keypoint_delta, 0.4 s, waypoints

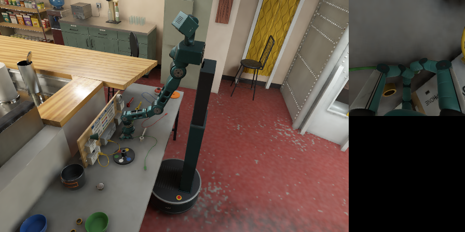R -324 1272 1297, -41 91 1, -91 -41 3, 11, tips 0 8 129, 14 8 137, -14 8 137. Base. Camera 1269, 5 61 79, 100 -8 0

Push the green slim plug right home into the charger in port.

R505506500492497500512506499t500496504i492495495m509496495 B500500500
